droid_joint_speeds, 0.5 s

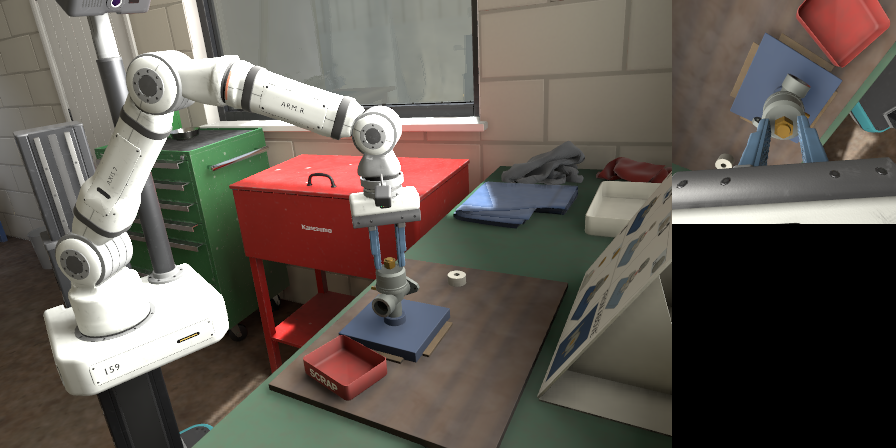R joints -41 33 80 0 67 -106, 515 401 973, 0 0 -100, -54 -84 0, 29. Torso joints 420. Base. Camera 1150 -85 1348, -80 49 -35, 56 82 -12

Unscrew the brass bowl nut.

[0.00, -0.01, 0.01, 0.00, -0.01, 2.23, 0.73, 0.000, 0.000, 0.000, 0.000]
